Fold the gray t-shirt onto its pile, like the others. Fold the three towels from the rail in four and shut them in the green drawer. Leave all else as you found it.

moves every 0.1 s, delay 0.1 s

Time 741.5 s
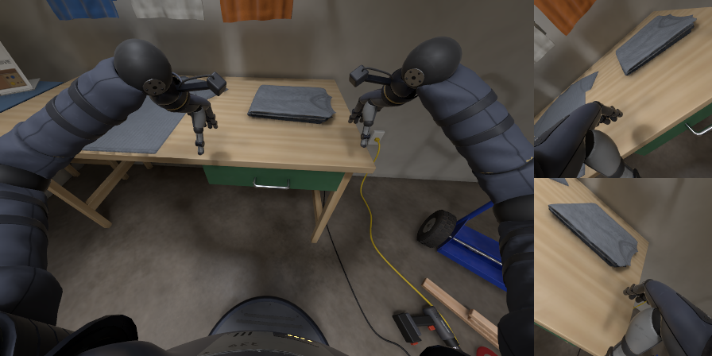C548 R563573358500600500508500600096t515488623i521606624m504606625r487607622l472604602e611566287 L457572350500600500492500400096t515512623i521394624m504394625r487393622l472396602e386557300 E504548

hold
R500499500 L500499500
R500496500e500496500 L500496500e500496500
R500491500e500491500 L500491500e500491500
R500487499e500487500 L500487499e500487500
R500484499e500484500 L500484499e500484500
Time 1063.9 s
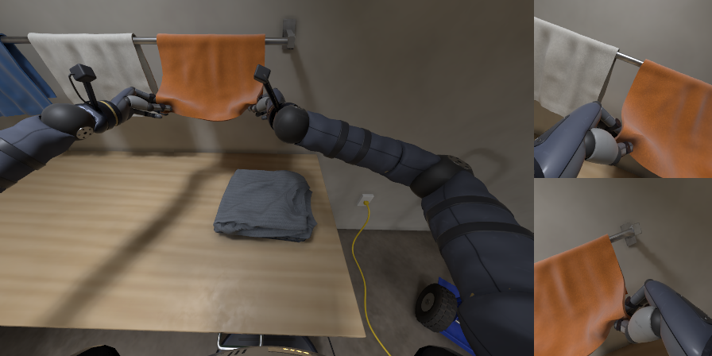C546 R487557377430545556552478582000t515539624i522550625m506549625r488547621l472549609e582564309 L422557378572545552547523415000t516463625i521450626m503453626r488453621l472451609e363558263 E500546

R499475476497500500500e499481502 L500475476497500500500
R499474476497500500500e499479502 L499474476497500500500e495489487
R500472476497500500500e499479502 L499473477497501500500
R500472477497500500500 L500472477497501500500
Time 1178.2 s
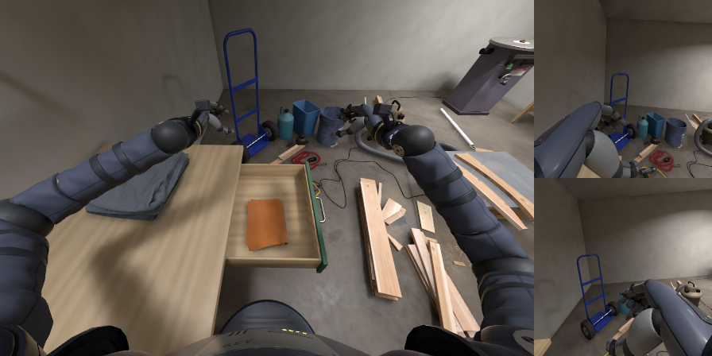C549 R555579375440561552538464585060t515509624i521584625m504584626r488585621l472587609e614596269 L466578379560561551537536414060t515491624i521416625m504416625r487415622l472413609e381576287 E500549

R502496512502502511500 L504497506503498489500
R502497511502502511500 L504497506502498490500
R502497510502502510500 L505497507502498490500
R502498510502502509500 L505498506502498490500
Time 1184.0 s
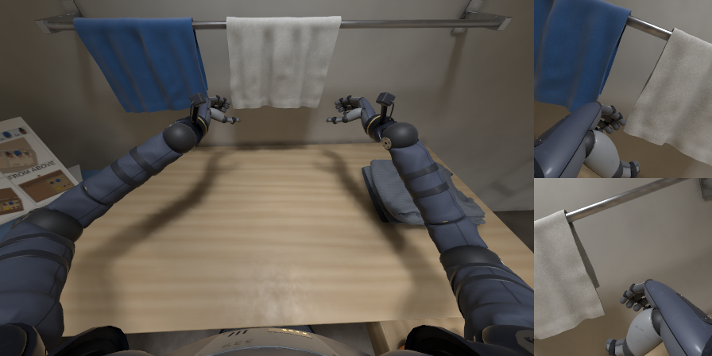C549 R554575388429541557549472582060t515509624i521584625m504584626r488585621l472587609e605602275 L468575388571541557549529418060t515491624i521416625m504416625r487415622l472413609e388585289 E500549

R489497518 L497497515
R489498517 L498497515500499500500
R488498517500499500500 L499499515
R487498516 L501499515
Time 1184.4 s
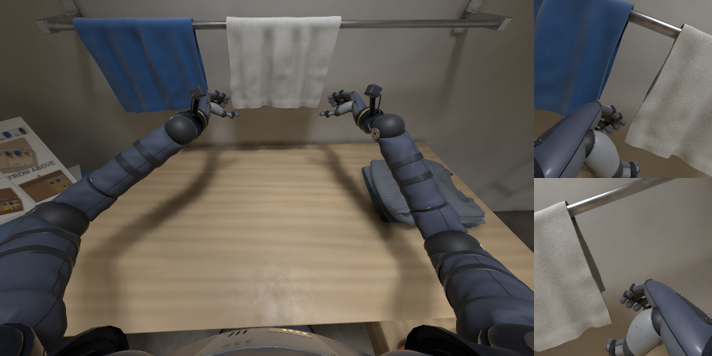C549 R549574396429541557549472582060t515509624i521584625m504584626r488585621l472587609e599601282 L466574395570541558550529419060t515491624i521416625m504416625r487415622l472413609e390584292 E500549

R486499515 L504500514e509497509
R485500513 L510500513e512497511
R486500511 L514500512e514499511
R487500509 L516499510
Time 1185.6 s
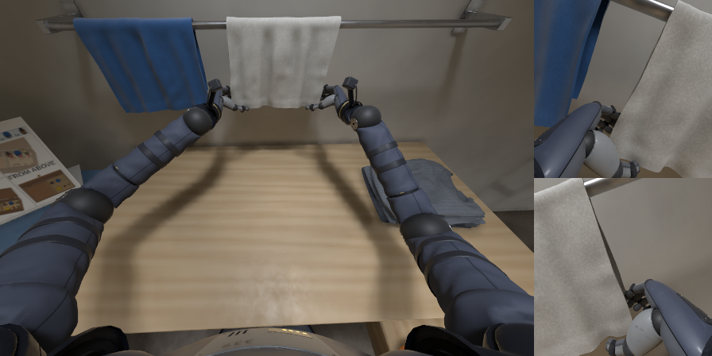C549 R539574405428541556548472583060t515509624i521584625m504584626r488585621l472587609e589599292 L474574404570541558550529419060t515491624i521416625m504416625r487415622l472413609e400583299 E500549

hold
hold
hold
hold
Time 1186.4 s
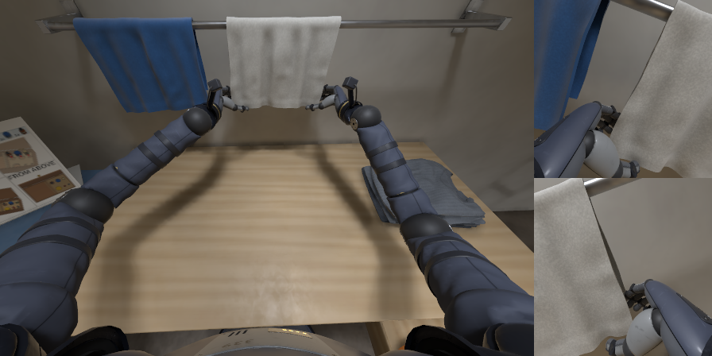C549 R539574405428541556548472583060t515509624i521584625m504584626r488585621l472587609e589599292 L474574404570541558550529419060t515491624i521416625m504416625r487415622l472413609e400583299 E500549

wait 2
Rt500504500i500498500m500497500r500497500l500498500 Lt500496500i500503500m500502500r500502500l500502500
Rt500506500i500495500m500495500r500495500l500496500 Lt500494500i500506500m500505500r500505500l500505500
Rm500495500l500496500 Lt500494500
Rt500505500i500495500m500494500r500495500l500496500 Lt500495500i500505500m500505500r500505500l500504500
Rt500504500i500495500m500494500r500495500l500496500 Lt500496500i500504500m500505500r500505500l500504500
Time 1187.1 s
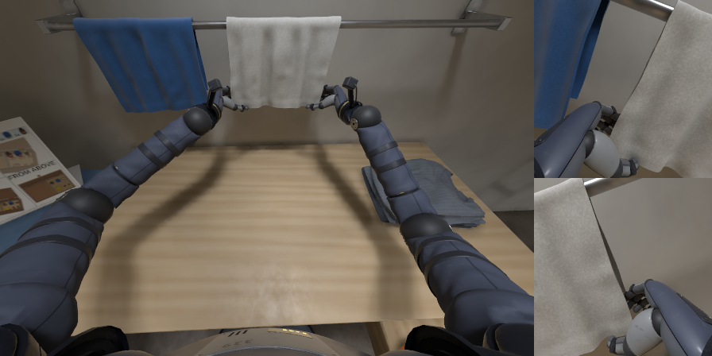C549 R539574405428541556548472583052t515514624i521580625m504580626r488581621l472583609e589599292 L474574404570541558550529419051t515486624i521421625m504420625r487419622l472418609e400583299 E500549

Rt499504500i500495500m500494500r500495500l500496500 Lt500496500i500505500m500505500r500505500l500505500
Rt499504500i500495500m500494500r500496500l500496500 Lt500496500m500505500r500505500l500504500
Rt500504500i500495500m500494500r500495500l500496500 Li500504500m500505500r500506500l500505500
Rt500504500i500495500m500494500l500496500 Lt500496500i500504500m500505500r500506500l500505500
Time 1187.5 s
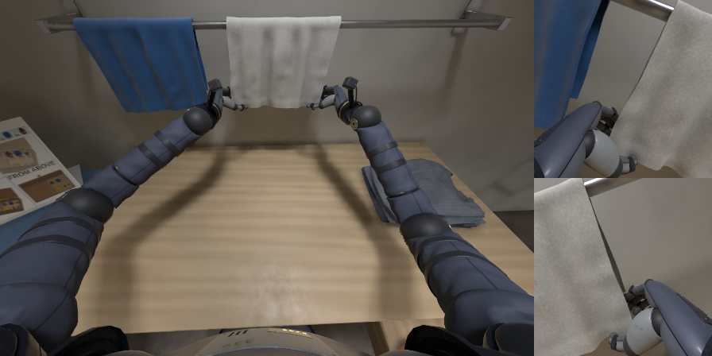C549 R539574405428541556548472583041t515518624i521575625m504573626r488575621l472579609e589599292 L474574404570541558550529419041t515482624i521426625m504425625r487425622l472423609e400583299 E500549

Rt500504500i500495500m500494500r500496500l500496500 Li500504500m500505500r500506500l500505500
Rt500504500i500495500m500494500r500496500l500496500 Lt500496500i500504500m500505500r500506500l500505500
Rt500504500i500495500m500494500r500496500l500496500 Lt500496500i500504500m500505500r500506500l500505500
Rt500504500i500495500m500494500r500496500l500495500 Lt500496500i500504500m500505500r500506500l500505500
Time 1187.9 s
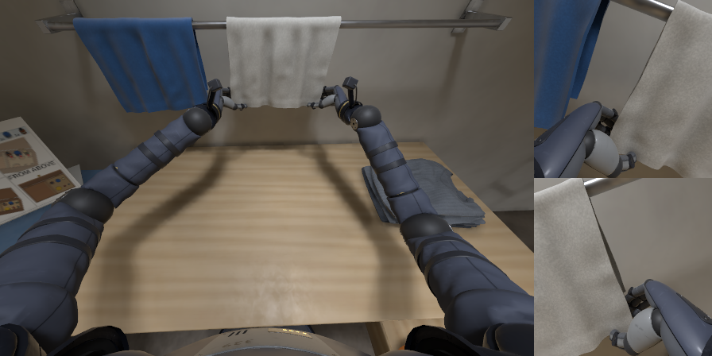C549 R539574405428541556548472583030t515523624i521569625m504566626r488570621l472574609e589599292 L474574404570541558550529419032t515478624i521431625m504432625r487432622l472429609e400583299 E500549

Rt500504500i500495500m500494500r500496500l500495500 Lt500496500i500504500m500505500r500506500l500505500
Rt500504500i500495500m500494500r500496500l501494500 Lt500496500i500504500m500505500r500506500l500505500
Rt500505500i500495500m500494499r500496500l501494500 Lt500496500i500504500m500505500r500506500l500506500
Rt500505500i500494500m500494499r500496500l500494500 Lt500496500i500504500m500505500r500506500l500506500
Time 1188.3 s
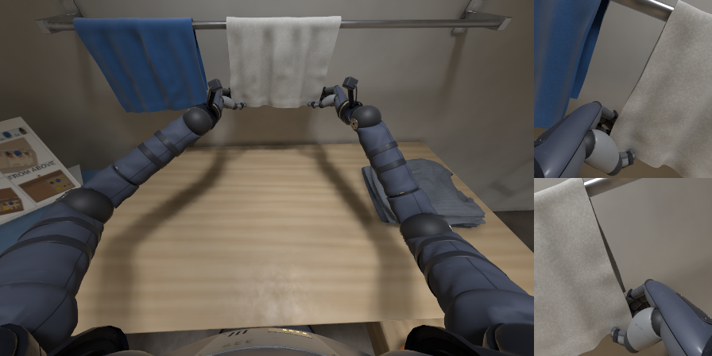C549 R539574405428541556548472583018t515527624i521563626m504558626r488565621l472568610e589599292 L474574404570541558550529419022t515473624i521436625m504438625r487440622l472435609e400583299 E500549

Rt500505500i500494500m500494500r500496500l500494500 Lt500496500i500504500m500505500r500506500l500506500
Rt500505500i500494500m500495500r500496500l500494500 Lt500495500i500504500m500505500r500506499l501506500
Rt500505500i500494500m500495500r500496500l500494500 Lt499495500i500504500m500505500r500506499l501506500
Rt500505500i500494500m500495500r500496500l500494500 Lt499495500i500504500m500505500r500506500l500506500
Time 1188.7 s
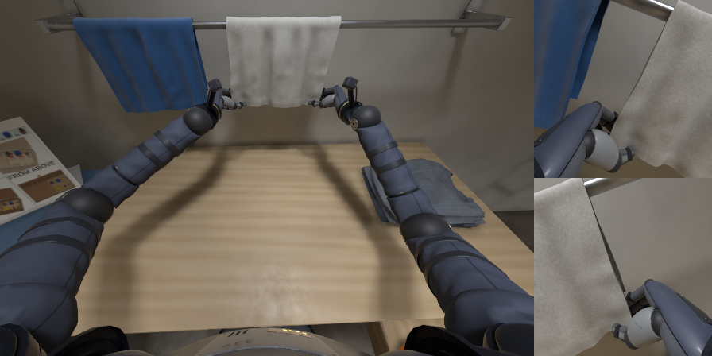C549 R539574405428541556548472583006t515533624i521556626m504551626r488561621l472560610e589599292 L474574404570541558550529419012t516469624i521440625m504444625r487447622l472442609e400583299 E500549

Rt500505500i500494499r500496500l500494500 Lt500495500i500504500m500505500l500506500
Rt500506499i500494498r500496500l500494500 Lt500495500i500504500m500506500l500505500
Rt500508499r500496500l500494500 Lt500495500i500504500m500505500
Rt501512496i499493497m501496497r500491500 Lt500494500i500505500
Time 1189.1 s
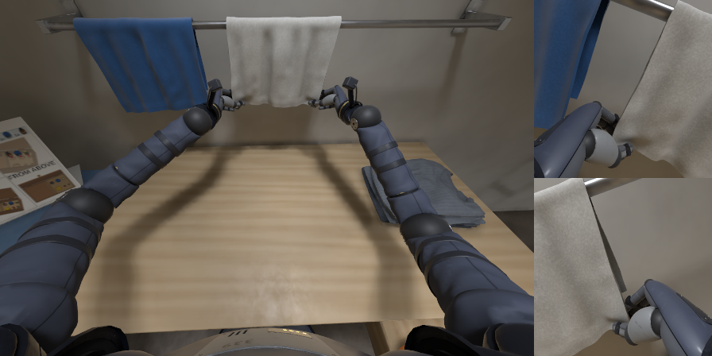C549 R539574405428541556548472583000t515535625i521551626m504549627r488556621l472553610e589599292 L474574404570541558550529419001t515463625i521445625m504449626r487453622l472449610e400583299 E500549

Rt502524491i498487495m501492496 Lt500493500i500505500
Rt504534483i497480491m501489493 Lt500494500i500507499
Rt504535483 Lt500491497i500505498m501504498
Lt502478492i499512496m501507496
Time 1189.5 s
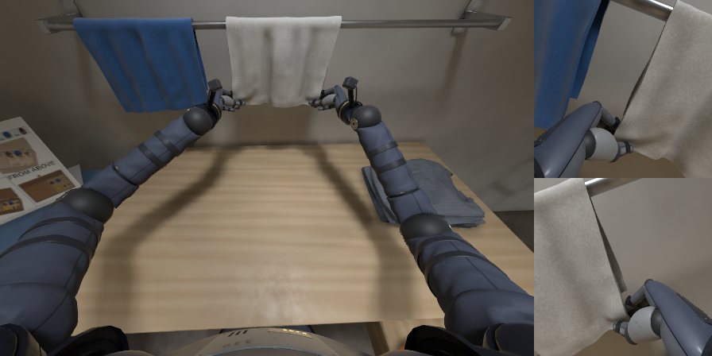C549 R539574405428541556548472583000t515536625i521550626m505549626r488547621l472549610e589599292 L474574404570541558550529419000t515463626i521446627m503450627r487453622l472451609e400583299 E500549

Lt503467485i498518492m501510494
Lt504462481i498521490m501512493
hold
Li495519491
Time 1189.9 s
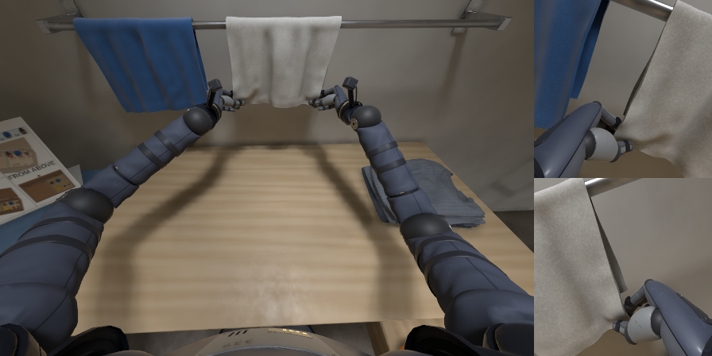C549 R539574405428541556548472583000t516537625i522549625m507549626r488547621l472549610e589599292 L474574404570541558550529419000t516460625i524448626m503452626r487453622l472451609e400583299 E500549

Li496521491
hold
hold
hold
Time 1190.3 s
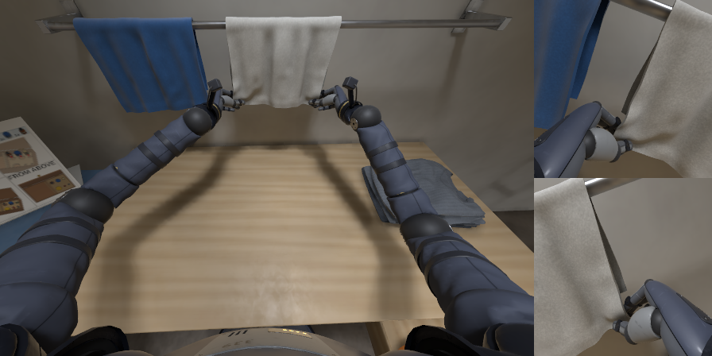C549 R539574405428541556548472583000t516537625i522549625m507549626r488547621l472549610e589599292 L474574404570541558550529419000t516460625i523447627m506452626r487453622l472451609e400583299 E500549

hold
R501497492 L500496493
R501493484 L500493485499499499500
R501490480 L500491481
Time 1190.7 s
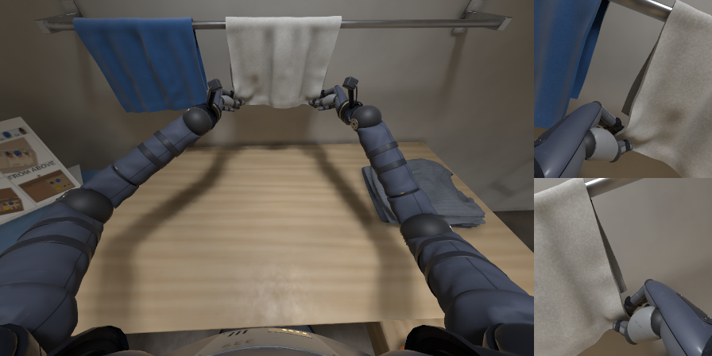C549 R539574404428541556548472583000t516537625i522549625m507549626r488547621l472549610e589599291 L474573403570541558550529419000t516460625i524447627m507451626r487453622l472451609e399583299 E500549

R501490479499500500500 L500490480499500500500
R501490479 L500490479e489494495
R501490479 L499489479e489493495
R501488478499499500500 L500487478499500500500e490494495
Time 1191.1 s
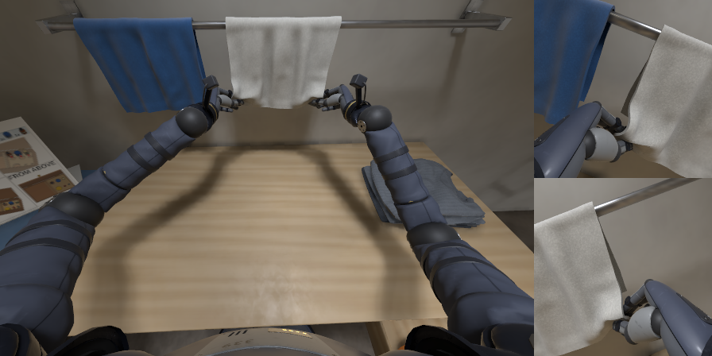C549 R540569395428542556549472583000t516537625i523549625m507549626r488547621l472549610e593601287 L474569394570542558551527419000t516460625i524447627m507451626r487453622l472451609e395582296 E500549

R501486477 L500486478e491494496
R501485476499500500500e512496494 L500485477499500500500
R500484476 L499484477498500500500
R500482477498500500500 L499482477498501500500
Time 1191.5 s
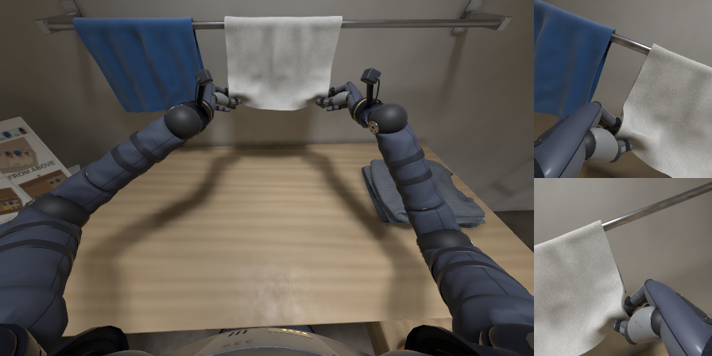C549 R540564385428542555549473583000t516537625i523549625m507549626r488547621l472549610e597601284 L473563384570542558552526419000t516460625i524447627m507451626r487453622l472451609e391580294 E500549

R500482477497499500500 L499481477497501500500
R501479476497499500500 L500479476497500500500
R501478476497500500500 L500479476497500500500
R500477476496500500500 L499477476497500500500
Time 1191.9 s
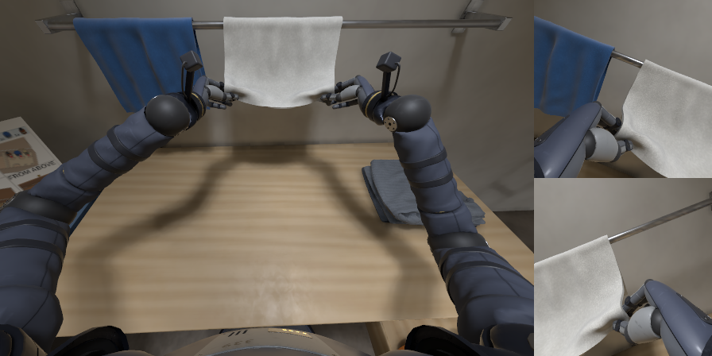C549 R541556375428544554548476584000t516537625i523549625m507549626r488547621l472549610e601597284 L473555374570544556552523418000t516460625i524447627m507451626r487453622l472451609e388575293 E500549

R499476475496500500500 L499475476496500500500e495481502
R499474475497500500500 L499474476496500500500e496479503
R500473476497499500500 L499473476497500500500
R500472476496499499500 L499472476497501500500
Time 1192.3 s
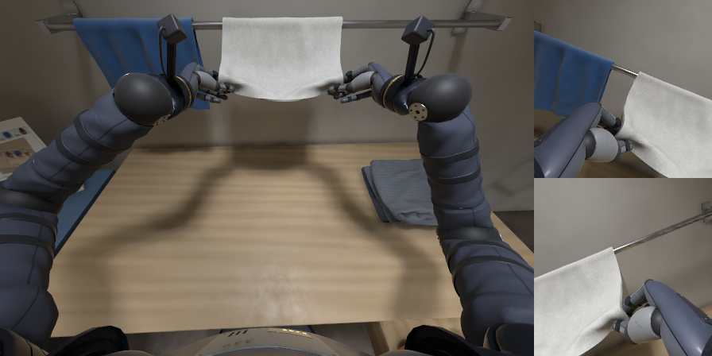C549 R540545364428546552549480585000t516537625i523550625m507549626r488547621l472549610e603591286 L473545363570547554552519417000t516460625i524447626m507451626r487453622l472451609e386568294 E500549

R500472476496500499500 L499472476496501500500
R499471477497500500500 L498471477496500500500
R499471477497500500500 L498470477496500500500
R499470478496500500500e500469513 L499470477496500500500e503474505
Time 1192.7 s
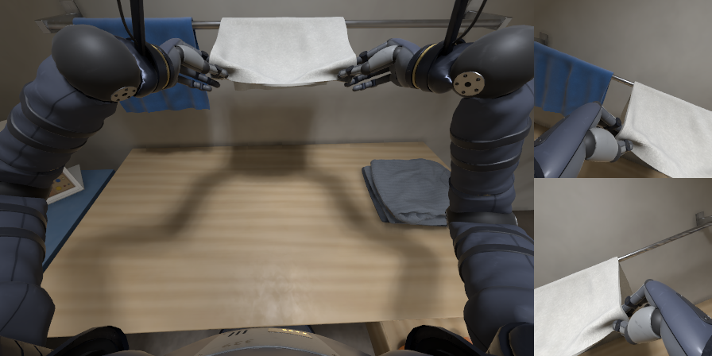C549 R540533353428549549549485586000t516537625i523550625m507550626r488547621l472549610e604581292 L472533353570549551552515416000t516460625i524447626m507451626r487453622l472451609e386560296 E500549

R500470478496499500500 L499471478497500500500
R500470478496499500500e501465509 L498470479496500500500
R499471479496500500500e507460503 L498470479495500500500
R499471480495500499500e511456498 L498470479495501500500
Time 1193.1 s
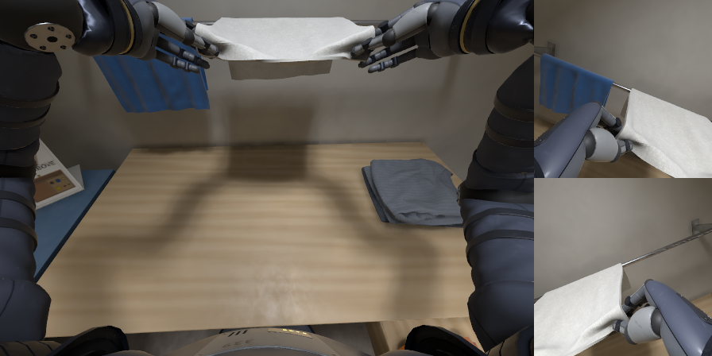C549 R540520344428552546548490587000t516537625i523550626m507550626r488547621l472549610e604567297 L471520343570552549552510415000t516460625i524447626m507451626r487453622l472451609e388549298 E500549

R499470480495500499500e511455494 L499471480496501500500e503469497
R498470480496500500500e510456491 L498471481496500500500e498465491
R498471481496500500500e508458489 L497471481496500500500e495461484
R498471482496499500500e506460488 L497471482496500500500e495462481
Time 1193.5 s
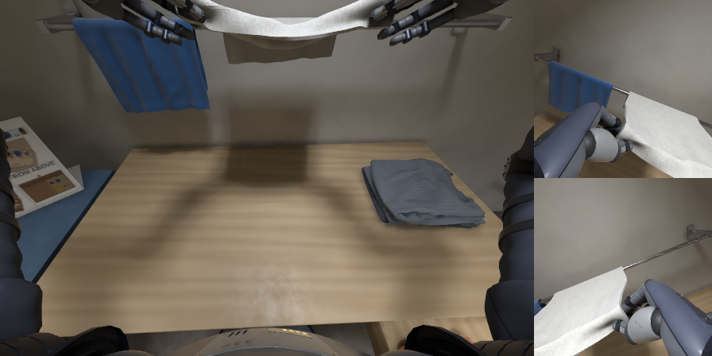C549 R539508335429555543549495587000t516537625i523550626m507550626r488547621l472549610e608548295 L470507334570555545551504414000t516460625i524447626m507451626r487453622l472451609e389535297 E500549

R498471482496499500500e504462487 L497471483496500500500e496464481
R498472483496500500500e503463486 L498472483496500500500e499468483
R499473484496500500500e502465484 L498472484496500500500e501471484
R499474485496500500500e500467484 L497473485496500500500e503474484
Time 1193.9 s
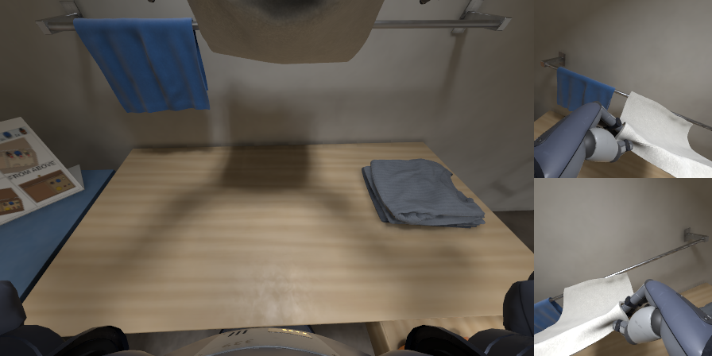C549 R538496327429558539548501588000t516537625i523550626m507550626r488547621l472549610e610531289 L469495327570558541552499414000t516460625i524447626m507451626r487453622l472451609e388520289 E500549

R498474486496500500500e499469484 L497474486496500500500e503476484
R497474486497500500500e497471485 L498475487496500500500e503477484
R497475487497500500500e495474486 L498475487497500500500e503478483
R498477488497500500500e494476487 L498476488497500500500e504479483
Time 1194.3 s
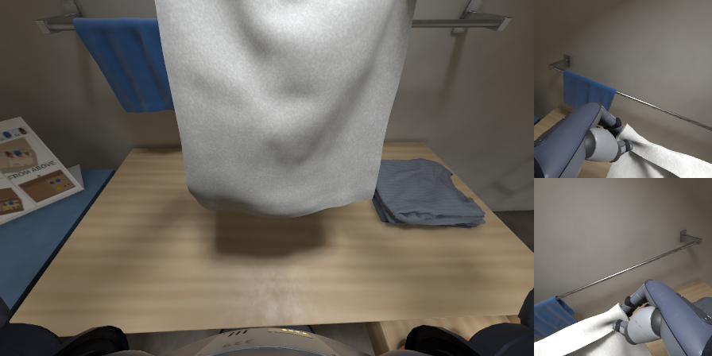C549 R537484321429560536548506587000t516537625i523550626m507550626r488547621l472549610e610517282 L468484320570560538552493415000t516460625i524448626m507451626r487453622l472451609e389509282 E500549

R498478489497500500500m498488494e494477487 L498478489497500500500e504481483
R498478490497500500500e494478486 L498479490497500500500e504482484
R498479491497500500500e494480486 L498479491498500499500e506485489
R498481491498500500500i496481491e494482486 L498480491498500499500e508487493
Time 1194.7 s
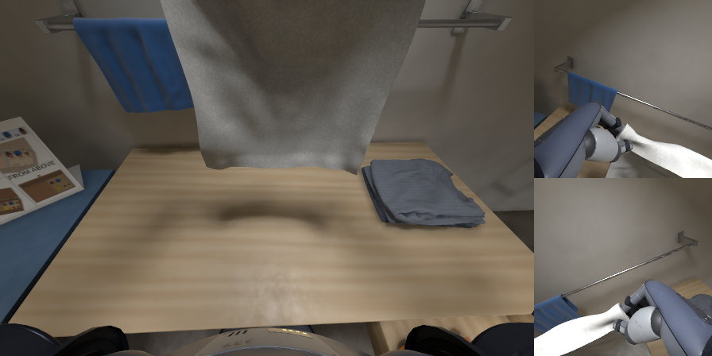C549 R536474316429562533548510587000t516538624i523550626m503548626r488547621l472549610e607507276 L467474315570562535552489415000t516460625i524448626m507451626r487453622l472451609e391500275 E500549

R498483492498500500500e494484487 L498483493498500500500e508488491
R500489495e496490492 L499490496e504492493
Re499497497
R500500501
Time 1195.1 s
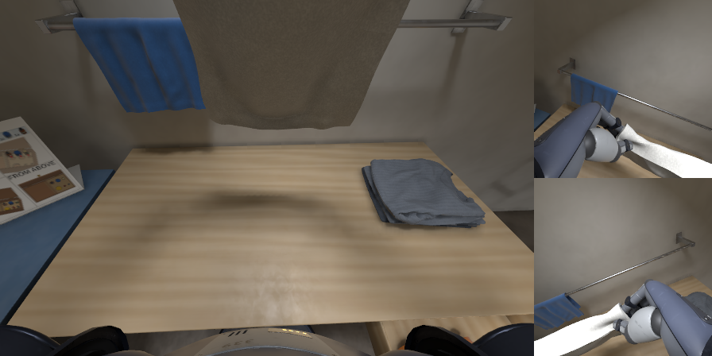C549 R536467313429563530548513587000t516539624i522550626m503547626r488547621l472549610e604500271 L467467312571563533551487415000t516460625i524448626m507451626r487453622l472451609e394495271 E500549

hold
hold
hold
hold
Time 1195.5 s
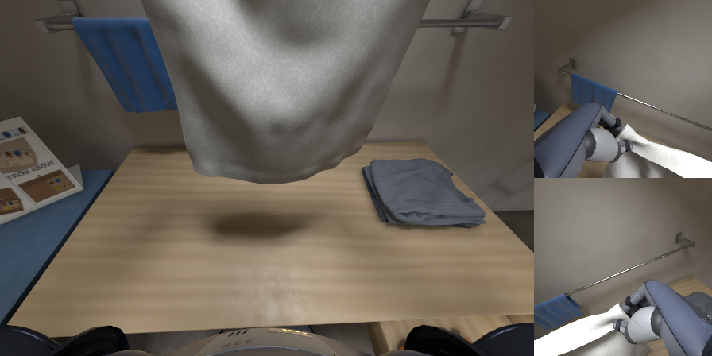C549 R536467313429563531548513587000t516539624i522550626m503547626r488547621l472549610e604500271 L467467312571563533551487415000t516460625i524448626m507451626r487453622l472451609e394495271 E500549

L500500499499500500500
L500500500
hold
hold
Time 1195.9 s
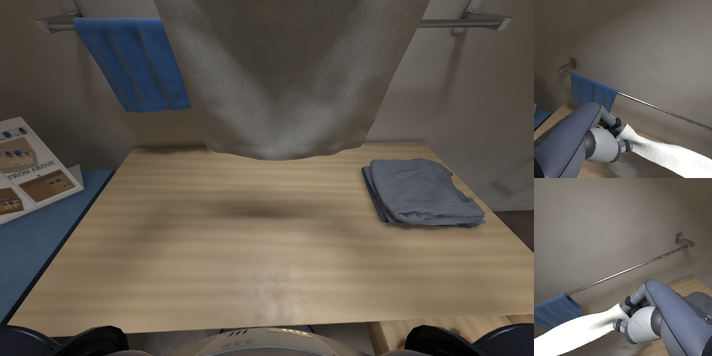C549 R536467313429563531548513587000t516539624i522550626m503547626r488547621l472549610e604500271 L467467312571563533551486415000t516460625i524448626m507451626r487453622l472451609e394495271 E500549

hold
hold
hold
hold
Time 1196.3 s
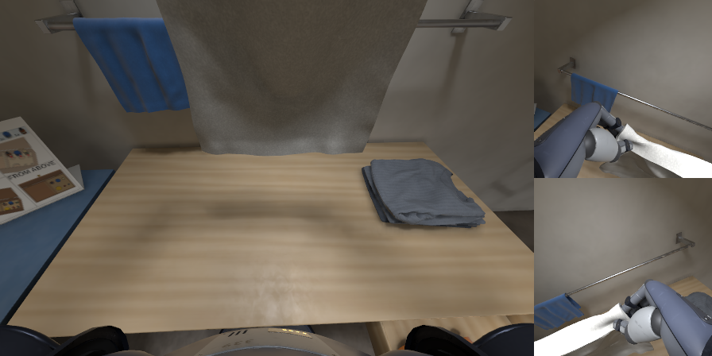C549 R536467313429563531548513587000t516539624i522550626m503547626r488547621l472549610e604500271 L467467312571563533551486415000t516460625i524448626m507451626r487453622l472451609e394495271 E500549

hold
hold
hold
hold
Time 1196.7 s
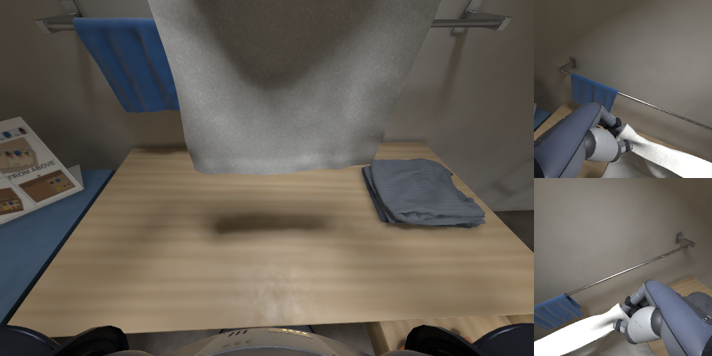C549 R536467313429563531548513587000t516539624i522550626m503547626r488547621l472549610e604500271 L467467312571563533551486415000t516460625i524448626m507451626r487453622l472451609e394495271 E500549

hold
hold
hold
hold
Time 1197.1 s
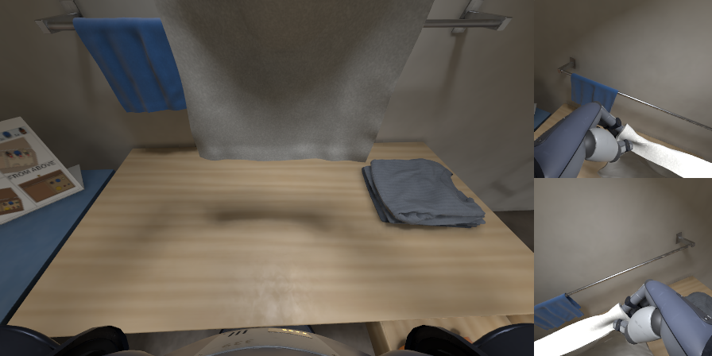C549 R536467313429563531548513587000t516539624i522550626m503547626r488547621l472549610e604500271 L467467312571563533551486415000t516460625i524448626m507451626r487453622l472451609e394495271 E500549

hold
hold
hold
hold
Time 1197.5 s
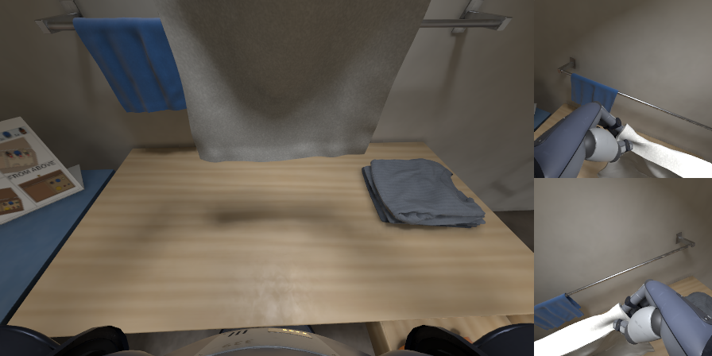C549 R536467313429563531548513587000t516539624i522550626m503547626r488547621l472549610e604500271 L467467312571563533551486415000t516460625i524448626m507451626r487453622l472451609e394495271 E500549

hold
hold
hold
hold
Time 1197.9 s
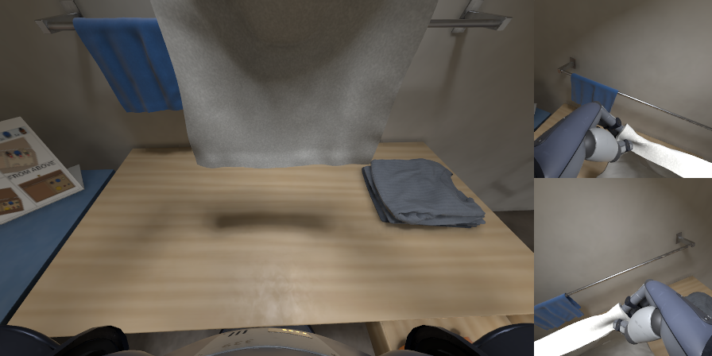C549 R536467313429563531548513587000t516539624i522550626m503547626r488547621l472549610e604500271 L467467312571563533551486415000t516460625i524448626m507451626r487453622l472451609e394495271 E500549

hold
hold
hold
hold
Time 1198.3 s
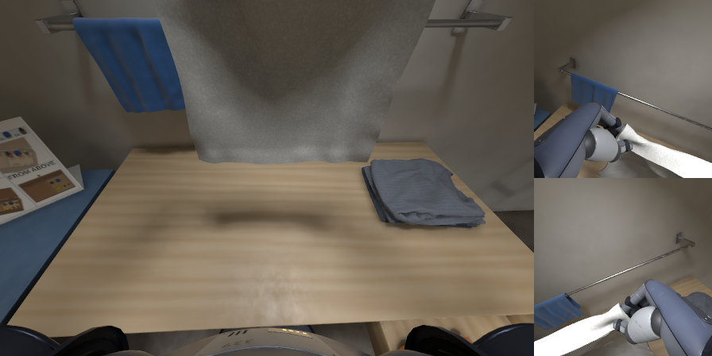C549 R536467313429563531548513587000t516539624i522550626m503547626r488547621l472549610e604500271 L467467312571563533551486415000t516460625i524448626m507451626r487453622l472451609e394495271 E500549

hold
hold
hold
hold
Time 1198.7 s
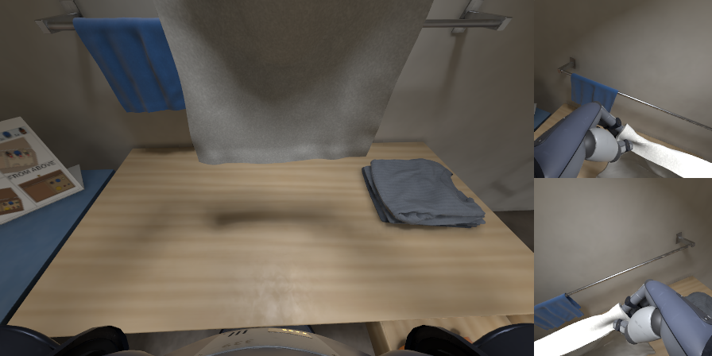C549 R536467313429563531548513587000t516539624i522550626m503547626r488547621l472549610e604500271 L467467312571563533551486415000t516460625i524448626m507451626r487453622l472451609e394495271 E500549

hold
hold
hold
hold
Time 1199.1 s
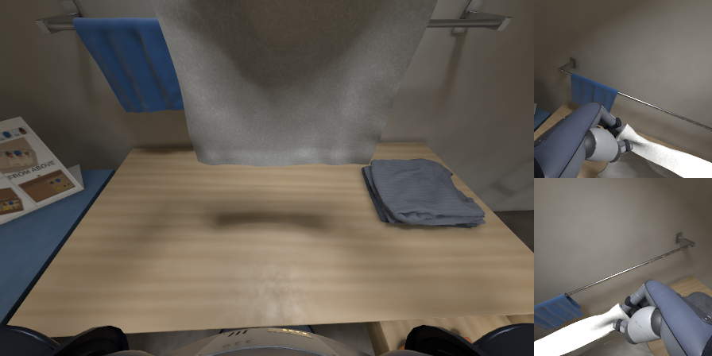C549 R536467313429563531548513587000t516539624i522550626m503547626r488547621l472549610e604500271 L467467312571563533551486415000t516460625i524448626m507451626r487453622l472451609e394495271 E500549

R499505499499500500500 L499505499499500500500
R499510498498500500500e506503496 L498510498498500500500
R499513498497500500500e508503493 L498513497498500500500
R498513497497500500500e507503494 L498514496498500500500
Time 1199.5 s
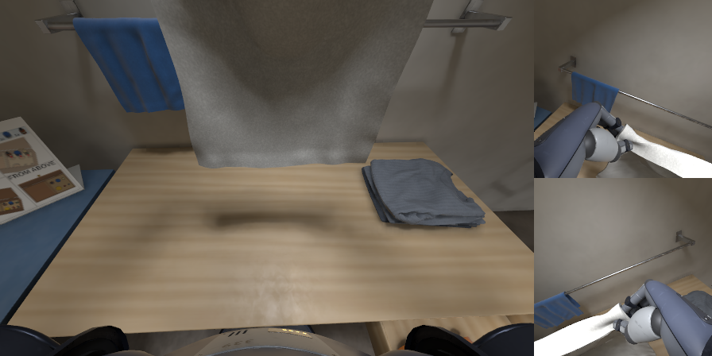C549 R535470312429563530548514586000t516539624i522550626m503547626r488547621l472549610e605500271 L466469312571563532551485416000t516460625i524448626m507451626r487453622l472451609e393496272 E500549

R498513496498500500500e506504497 L498514497497500500500
R498514497498500500500 L498514497497500500500
R499515498497500500500 L498515497497500500500
R499516498497500500500 L498515497497500500500
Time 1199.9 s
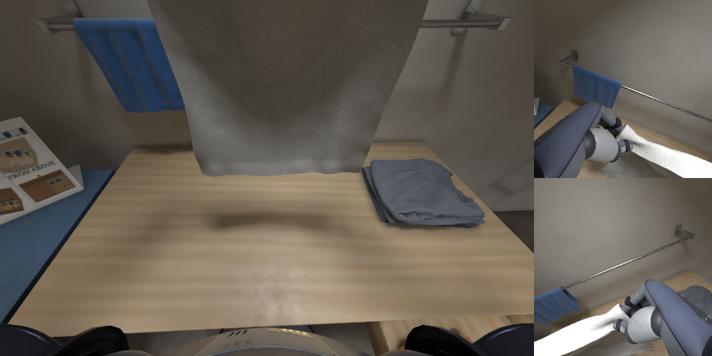C549 R535476311428564528548517586000t516539624i522550626m503547626r488547621l472549610e608502269 L465476310571564530552482416000t516460625i524448626m507451626r487453622l472451609e390499272 E500549

R498516497497500500500 L498515497497500500500e491505494
R498516497497500500500 L498516496497501500500e489504489
R498516496496500500500 L498517496497501500500e490505492
R498517496496500500500 L497518496496500500500
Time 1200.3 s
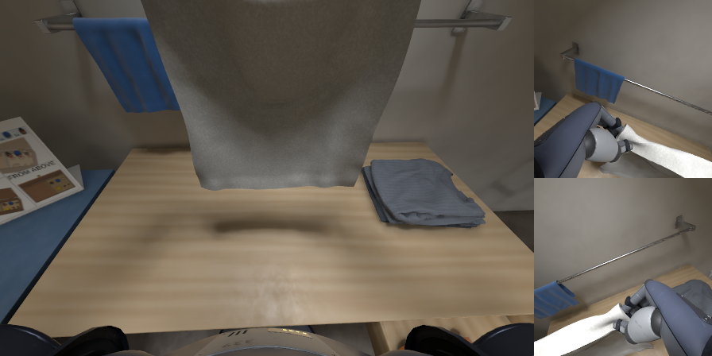C549 R534483310428565525548521585000t516539624i522550626m503547626r488547621l472549610e610505269 L465483309571566526551478417000t516460625i524448626m507451626r487453622l472451609e386501270 E500549

R498518498497500500500 L497518497496500500500
R498519498497499499500 L498518498497500501500
R498519497496500499500 L498519497496500501500
R499519496496500500500 L498520496496500500500
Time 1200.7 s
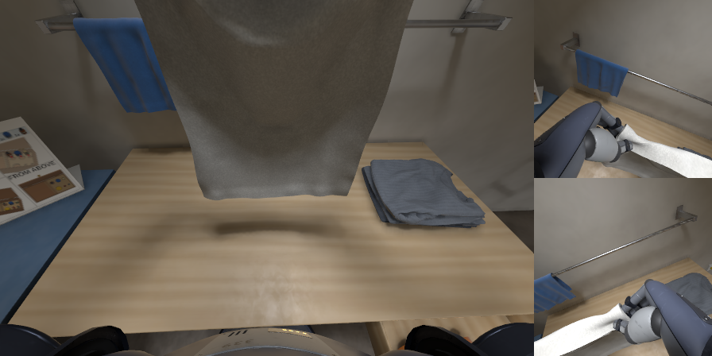C549 R533491308428567521548525584000t516539624i522550626m503547626r488547621l472549610e613508270 L464491307571567523551475418000t516460625i524448626m507451626r487453622l472451609e382505269 E500549

R498519497496500500500 L498520496496500500500
R498520497496500500500 L498520497496500500500
R498521497496500500500 L498521497496500500500
R499521497496500500500e506507497 L498521497496500500500
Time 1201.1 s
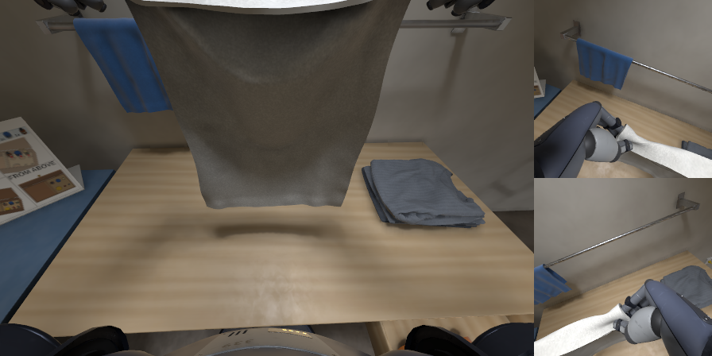C549 R532500307429568517548530582000t516539624i522551626m503547626r488547621l472549610e615512270 L463500306571568519551470420000t516460625i524448626m507451626r487453622l472451609e379509269 E500549

R498521497496500500500e506507497 L498521497496500500500
R498522497497500500500e506508498 L498522497497500500500
R498523497497500500500 L497523497497500500500
R498524497496500499500 L497524497496501500500
